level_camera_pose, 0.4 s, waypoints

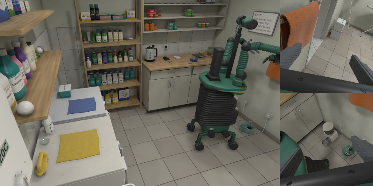R 1371 602 1810, 18 65 74, 96 5 -28, 110. L 1532 636 2329, 46 42 -79, -84 -8 -53, 110. Base. Camera 1806, 0 47 88, 100 -1 0
R843651702518565574596505472110 L883659832546542421416492447110 B500500500

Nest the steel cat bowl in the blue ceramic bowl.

R843650702518565574596505472110 L883670835554542427424488436102
